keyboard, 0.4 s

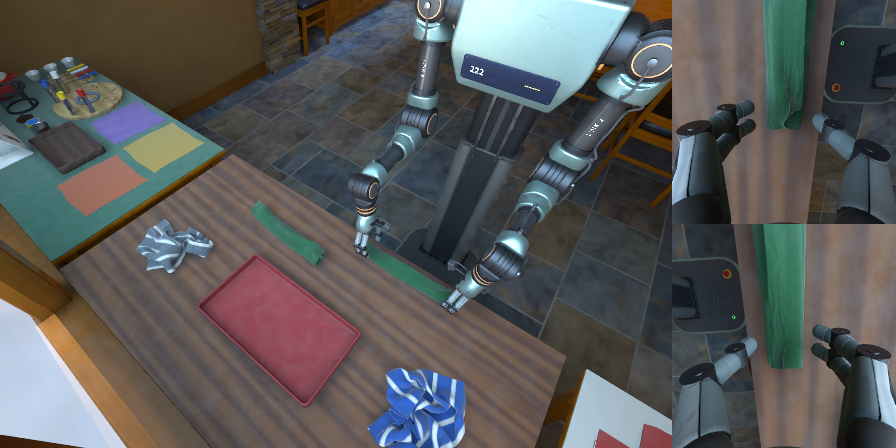R 115 900 623, 16 97 -17, -62 -3 -78, 61, tips 0 -39 145, 12 39 146, -12 39 147. L 346 901 441, -19 98 10, 62 4 78, 64, tips 0 41 145, 12 -40 147, -12 -40 146. Base. Camera 1724, 0 78 62, 100 0 0

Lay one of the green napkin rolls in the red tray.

R> f17 s1 index 0 0 1 L> f17 x2 thumb 0 -1 0 index 0 1 0 middle 0 1 0
